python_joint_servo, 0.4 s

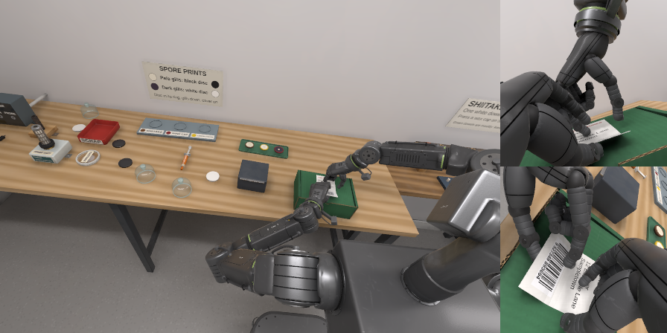R joints 117 21 -126 93 128 -40 -24, 513 -15 101, -4 -16 -99, 25 95 -17, 21, tips 13 15 104, 13 62 105, 5 37 62, -9 34 55, -18 33 50. L joints 22 36 -49 134 -15 -47 77, 471 12 107, 53 -59 -61, -74 2 -67, 13, tips 11 -20 104, 13 -55 105, 5 -36 59, -8 -34 53, -18 -33 47. Torso joints 665. Base. Camera -116 341 784, 71 -2 -71, 6 -99 9
right.servo_j([2.034, 0.365, -2.197, 1.622, 2.229, -0.693, -0.423])
right.gripper.move(0.021)
right.move_thumb(0.013, 0.015, 0.104)
right.move_index(0.013, 0.062, 0.105)
right.move_middle(0.005, 0.037, 0.062)
right.move_ring(-0.009, 0.034, 0.055)
right.move_little(-0.018, 0.033, 0.050)
left.servo_j([0.377, 0.631, -0.858, 2.336, -0.258, -0.822, 1.348])
left.gripper.move(0.013)
left.move_thumb(0.011, -0.020, 0.104)
left.move_index(0.013, -0.055, 0.105)
left.move_middle(0.005, -0.036, 0.059)
left.move_ring(-0.008, -0.034, 0.053)
left.move_little(-0.018, -0.033, 0.047)
torso.move(0.665)
base.move(0.000, 0.000, 0.000)

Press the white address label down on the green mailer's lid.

right.servo_j([2.037, 0.366, -2.190, 1.610, 2.235, -0.710, -0.428])
right.gripper.move(0.024)
right.move_thumb(0.012, 0.016, 0.104)
right.move_index(0.013, 0.067, 0.105)
left.servo_j([0.358, 0.639, -0.858, 2.367, -0.267, -0.838, 1.347])
left.move_thumb(0.013, -0.021, 0.104)
left.move_index(0.013, -0.056, 0.105)
left.move_middle(0.005, -0.036, 0.062)
left.move_ring(-0.008, -0.034, 0.055)
left.move_little(-0.018, -0.033, 0.049)
